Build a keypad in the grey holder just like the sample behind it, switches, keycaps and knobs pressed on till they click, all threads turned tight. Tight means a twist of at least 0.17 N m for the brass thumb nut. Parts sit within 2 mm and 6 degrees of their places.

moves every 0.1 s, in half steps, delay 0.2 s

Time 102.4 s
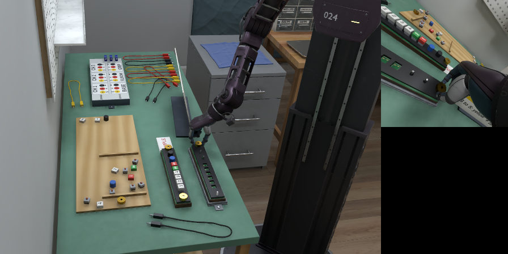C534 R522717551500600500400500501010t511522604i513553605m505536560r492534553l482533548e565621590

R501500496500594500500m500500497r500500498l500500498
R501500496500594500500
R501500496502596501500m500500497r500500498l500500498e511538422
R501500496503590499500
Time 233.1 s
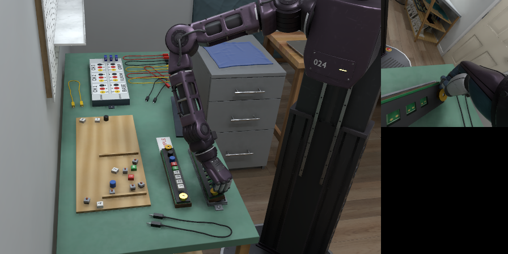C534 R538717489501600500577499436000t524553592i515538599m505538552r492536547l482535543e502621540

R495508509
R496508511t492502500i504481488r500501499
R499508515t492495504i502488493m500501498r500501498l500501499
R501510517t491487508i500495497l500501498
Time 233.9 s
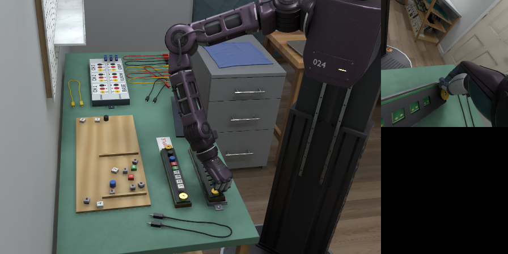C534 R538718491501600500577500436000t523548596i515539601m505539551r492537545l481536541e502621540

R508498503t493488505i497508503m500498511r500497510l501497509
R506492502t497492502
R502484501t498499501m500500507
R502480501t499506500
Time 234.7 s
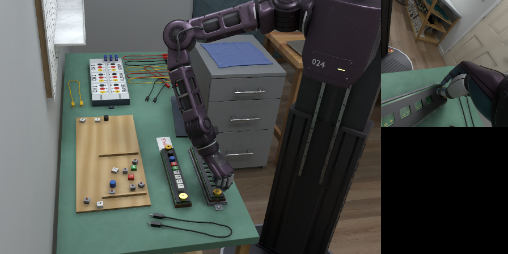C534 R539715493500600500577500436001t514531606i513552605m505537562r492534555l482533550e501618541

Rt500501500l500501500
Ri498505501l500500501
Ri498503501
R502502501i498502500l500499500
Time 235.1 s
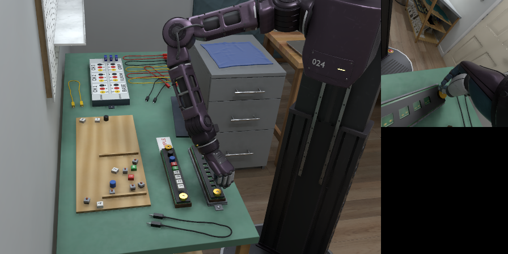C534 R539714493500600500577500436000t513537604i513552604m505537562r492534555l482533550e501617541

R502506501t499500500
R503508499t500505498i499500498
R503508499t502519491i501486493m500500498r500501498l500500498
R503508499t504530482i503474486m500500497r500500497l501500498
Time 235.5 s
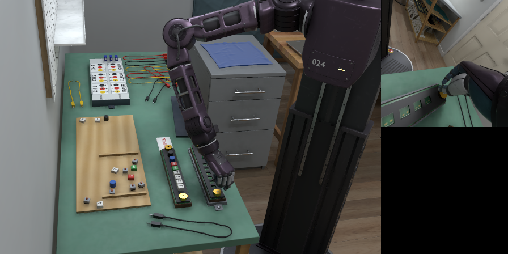C534 R539715493500600500577500436000t513537604i513555604m505537562r492534555l482533550e501617541

R502508501t505529480i504474485
R503508499t503520487i502481491m500500497r500500498l501501498
R501508498t502510494i496490496m500500497r500500498l501500498
R501508498t502496502i494507503m500500498r500500498
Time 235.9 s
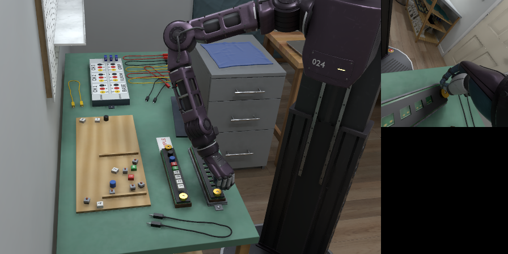C534 R539716493501600500577500436000t512547600i518549601m505537559r492534553l483533548e501619541

R502508501t500487506i493518507m500500498r500500498l500500498
R502508501t502489505i496516506m500500498r500500498l500500498
R500508500t503489504i498515505r500501498
R499502497m500499499l500501500
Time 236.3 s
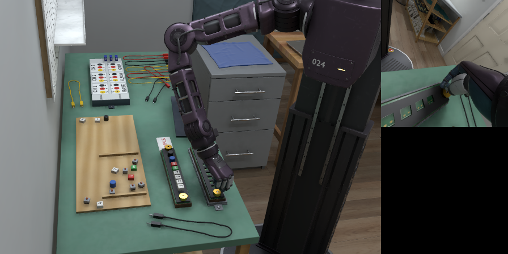C534 R539718493501600500577499436000t508550598i515543600m505539557r492534551l483533546e502621541

R498492499t503488504i499514504m500498500r499501500
R498484499r499501501
R500480500t502489504i499514504m500498500
R503478499t502495502i499505501r500500501
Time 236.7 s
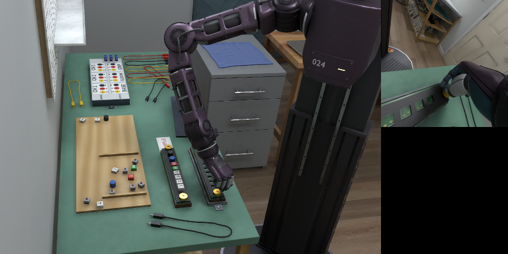C534 R539717493500600500577500436000t508547598i515547602m505538557r492535549l482534545e502621541

R504478499t502511496i501487496m500499500l500500501
Rt505525487i504473488l501500500
Rt506529482i506469483m500500498r500501498l500500499
Rt505521487i505478488m501500498
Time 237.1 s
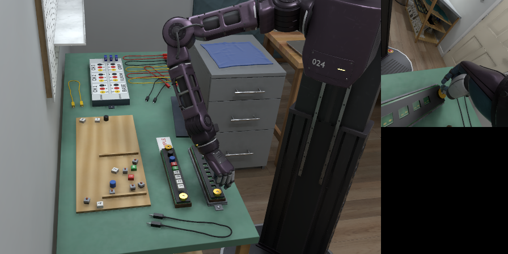C534 R539713493500600500577500436000t511543600i514551603m505537557r492535551l482534546e501617541

Rt505511494i504487495m501500498l500500498
Rt505502499i502500501m501500498r500501498
Rt503493502i499513506m500500498l500501498
Rt502490504i498515506r500501498
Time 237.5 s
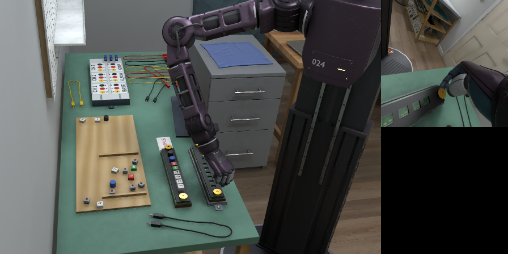C534 R539713493500600500577500436000t509548598i517541599m506538555r492536549l482534544e501616541

R501498498t502491503m500499499r500499500l500501500
Rm500499501r500499502l501500502
Rt502510496i501488496m500499503r500499503l501499502
Rt504524487i504473487m500500502r500500502
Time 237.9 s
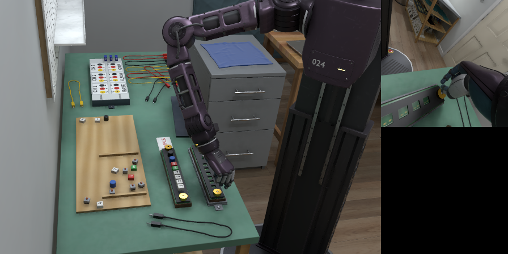C534 R539713493500600500577500436000t511539601i515556606m506538554r492536547l482535543e501616541

Rt505528483i504469482m500500499r500500499
Rt505520487i505478487l500500498
Rt506514490i505483491l500500499
Rt505498499i502503502m500499502r500500501l500500501
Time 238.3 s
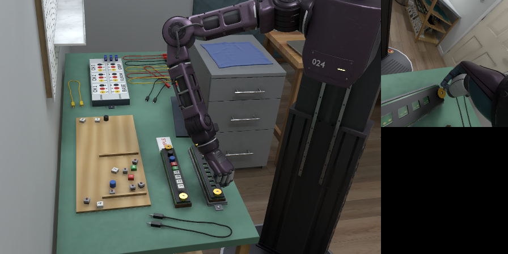C534 R538713493500600500577500436000t507547598i514544601m506538555r492535549l482534545e501616541

Rt501477505i499519508m500499503r500499504l500499503
Rt499468505i499526509m500498507r500498505l500499506
Rt502469505i499524507r500499505
Rt502482502i499512502r500500504
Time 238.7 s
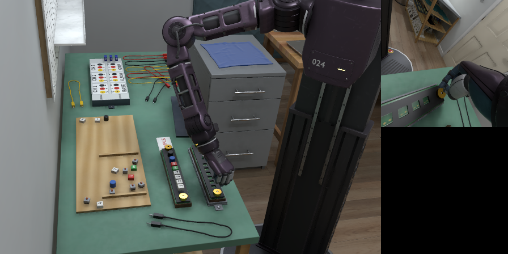C534 R538713493500600500577500436000t508540598i516545602m505537557r492535551l482533546e501616541

Rt503493501m500500502r500500502
Rt502499501i499499499r500500501
hold
Rt501501501i499499499
hold
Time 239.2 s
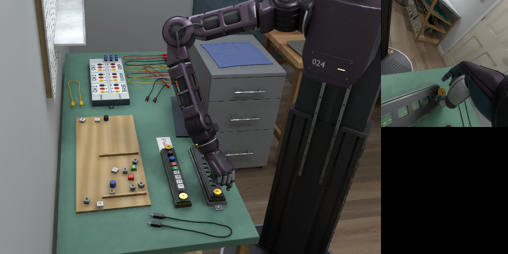C534 R538713493500600500577500436022t511515603i514563607m505536562r492534555l482533550e501616541

hold
hold
Rt501501501i499499500
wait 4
R499498497499484502500
R497498495499466502500e503510497
R496500494500442500500
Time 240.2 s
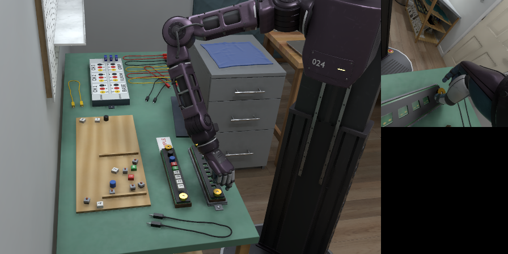C534 R538713493500600500577500437020t512517604i513562606m505536562r492534555l482533550e501616541

R494500492502426501500e504514461
R494500492502418501500e506510445
R495500490500416500500e509508435
R496502492500416500500e512510432
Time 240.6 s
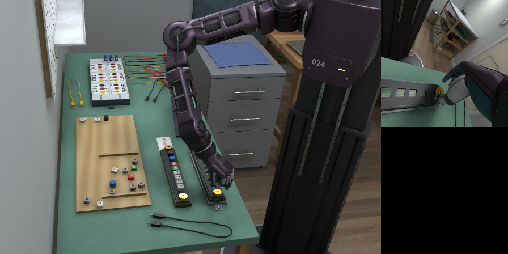C534 R537713492500600500597500475019t512517605i513562606m505536562r492534555l482533550e501619538

R496504494500414500500
R499508497501416503500
R501510498501420503500
R501516498501446503500e518508451
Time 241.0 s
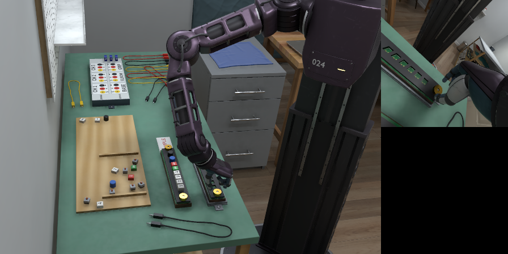C534 R536714491501600499594499534019t512517605i513562606m505536562r492534555l482533550e504621525

R501518498502474501500
R503516499
R504512501
R502506501499500502500
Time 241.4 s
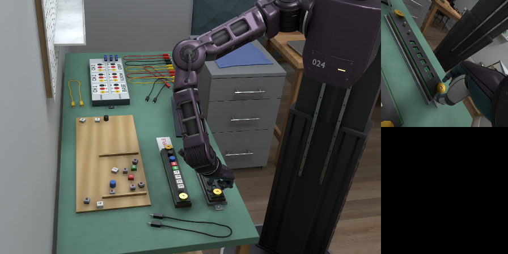C534 R536717490501600500578499562019t512517605i513562606m505536562r492534555l482533550e508623515

hold
hold
hold
hold
hold
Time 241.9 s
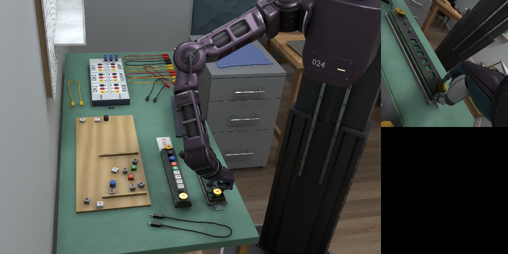C534 R536718490500600500578500563019t512517605i513562606m505536562r492534555l482533550e508624514

hold
R503498499t500501500i500498499
R504496499
hold
Rt500501500
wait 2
Rt500505500i500497500
hold
Rt500505500i500497500
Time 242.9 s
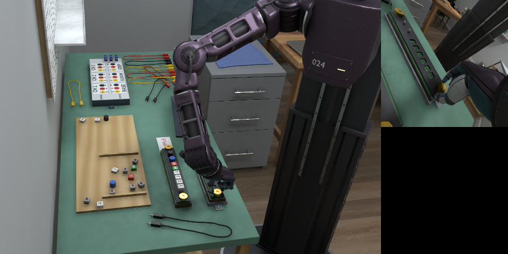C534 R536718490500600500578500562017t512518605i513560605m505536562r492534555l482533550e508624514

Rt500505500i500496500
Rt500499500
Rt500499500i500498501
Rt501514496i502488497m500500499r500500499l500500499
Rt503528489i504475490m500500497r500500498l501500498
Rt505537481i507467481
Rt504535482i505467481m500500497r500500498l501500498
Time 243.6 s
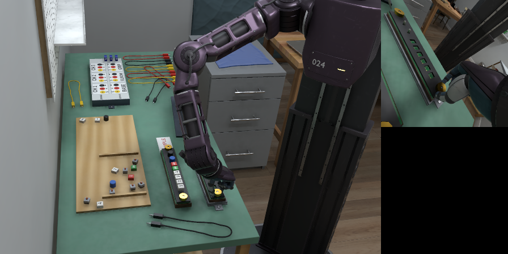C534 R536718490500600500578500562011t513523605i513555606m506536562r492534555l482533550e508624514

Rt503536482i504466481m500500497r500500498l500500498
R502502501r500500498
Rm500500497r500500498l500500498
hold
Rm500500497r500500498l501501498
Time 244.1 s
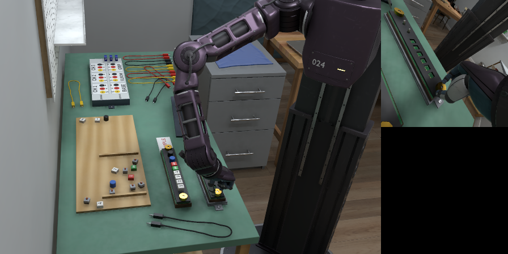C534 R536718490500600500578500562008t513525604i513554605m506536558r492534552l482533547e508624514

hold
Rr500500498l500501498
R500502500500504500500m500501499r500501498
R500502500500522500500
R502502501500540500500
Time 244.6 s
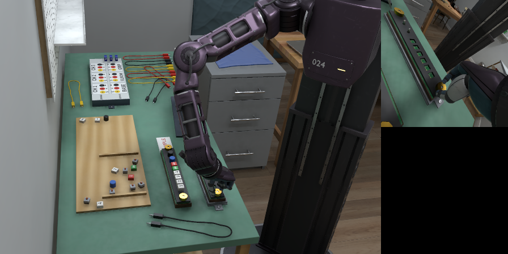C534 R536718490500600500578500562008t513525604i513554605m506536554r492534549l482534544e508624514

R503502499500534500500
Rt507536481m500501499r499501499l500501499
hold
hold
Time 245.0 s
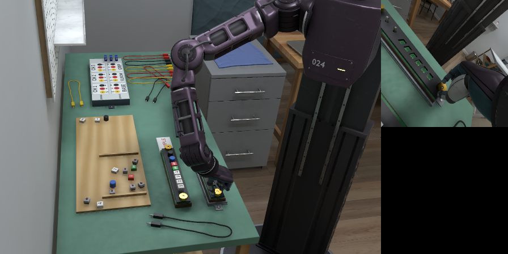C534 R536718491500600500589500545008t509525604i514554605m506537553r492534548l482534543e507625519

R503502499498534499500e492496523
R503502499498564499500
R501500498500554500500
Rt513535482i505468482r500501500
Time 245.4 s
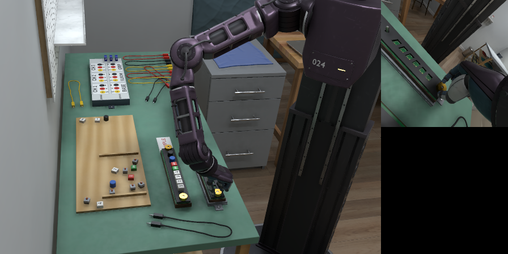C534 R536718490500600500595500532008t508526604i514554605m506538553r491535547l482535543e506624520

hold
R502500494t517535482
hold
R501500496497506501500
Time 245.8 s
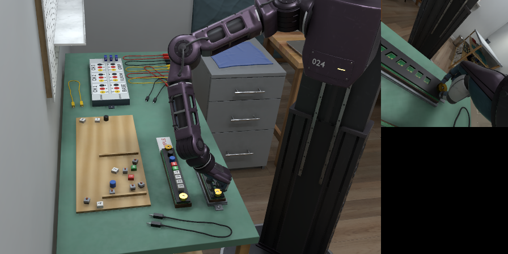C534 R536718491500600501599499516007t505526603i515553605m506538553r491536547l482535543e505624525

R501500496499514502500t517536481
R501500496500514500500
hold
Rt518536480i505469483
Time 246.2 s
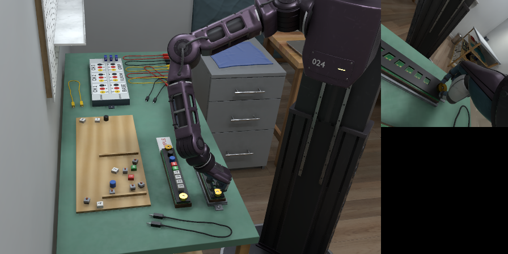C534 R536718491500600500599500511007t505526603i515553605m506538553r491536547l482535543e505624526

hold
Rt519536480
R501500496499506502500
R501500496499520502500t520537479
R501500496500530500500
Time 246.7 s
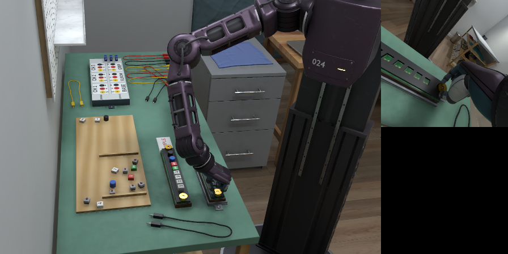C534 R536718491500600500600499509007t506526603i515553605m506538553r491536547l482535543e505624527

R501500498500524500500
hold
hold
R501502498500512500500
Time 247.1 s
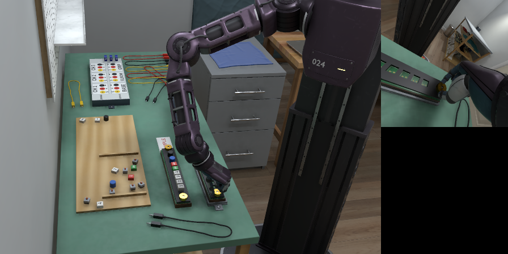C534 R536718490500600500600500495008t507526604i515554605m506538553r491536547l482535543e504624530

R501502498500520500500
R501500498498518499500
hold
hold
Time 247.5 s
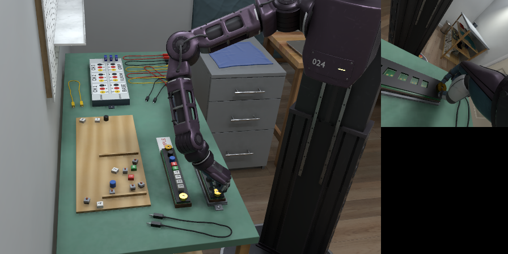C534 R536718490500600500599500487008t507526604i515554605m506538553r491536547l482535543e504624531

hold
Re503508511
Re507520523
Re511528531
Re514532534
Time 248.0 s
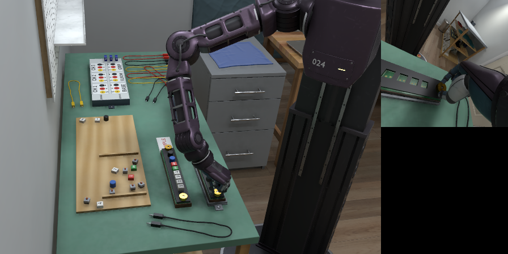C534 R536718490500600500599500486008t508526604i515554605m506538553r491536547l482535543e504624533

Re517532533
Re517532531
Re520534530
Re522536528
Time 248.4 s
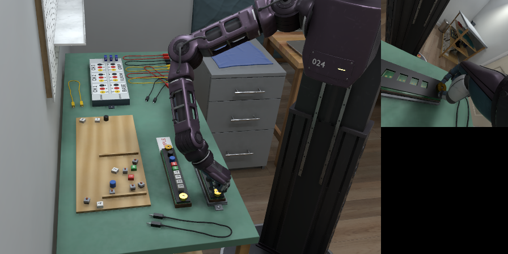C534 R536718490500600500599499486008t508526604i515554605m506538553r491536547l482535543e506630539

Re525536527
Re528536524
Re529536522
R500502500499496502500t512522492i502481492e525530513
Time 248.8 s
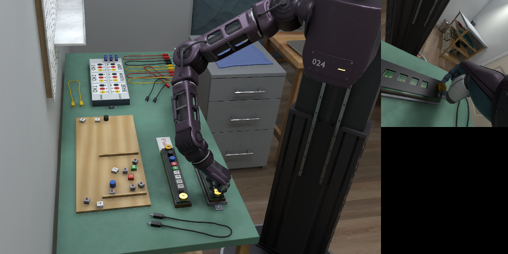C534 R536718490501600500599499486008t508526604i515554605m506538553r491536547l482535543e511637545

R500502500499484502500t501502500i500498500e514518496
R501500498502478501500t500498500i500502500
R503500499502486501500t500496500i499503500
R500490500500498500500t501492500i499506500m500499502r500500501l500500501
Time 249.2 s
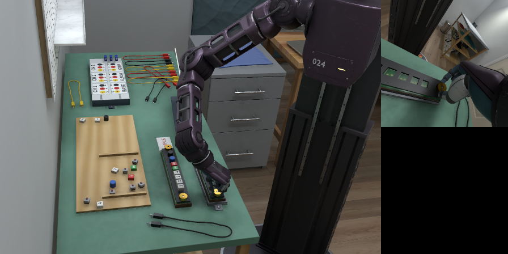C534 R536718490500600499600500491009t507525604i516554605m506538553r491536547l482535543e515643547

R497468503500508500500t504492500i498507500m500499505r500498503l500499503
R483454513500526500500t504496500r500498505l501498505
R462454525500550500500t504500500i499499500m500500505r500499503l500499503
R446466535500570500500m500500505r500500502l501498503
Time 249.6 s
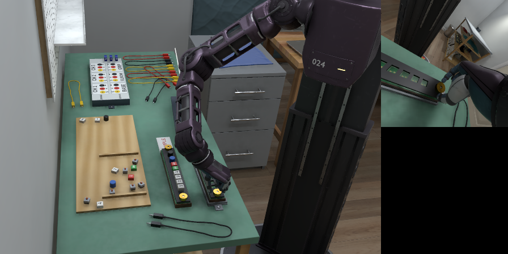C534 R535715490500600500600500495018t508518604i514560605m506537554r492536548l482535544e514642547

R442482536500578500500r500500502l500499502
R444494536500582500500m500499503l501499502
R447500533498582499500
R449500532498582499500r500500502l500500501
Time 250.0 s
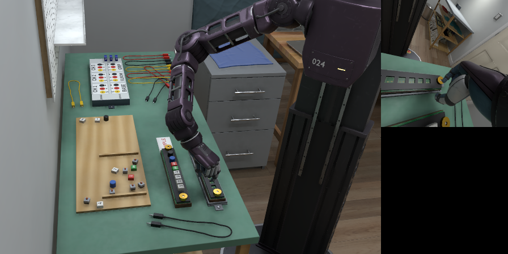C534 R525708496500600500588500453018t512518604i513560605m506537561r492534552l482532548e511633562

R452500530500580500500l500500501
R455500527500578500500
R461500523499570502500r500500501
R468500519499562502500e503478522
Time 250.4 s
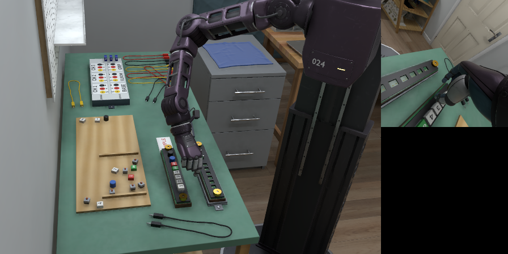C534 R515708503500600500548500412017t512518604i513560605m506536562r492534554l482532549e511624573

R471500518500560500500e519502532
R471500518499564497500e542528545
R466500520500570500500e565552553
R458498524500578500500e592578554
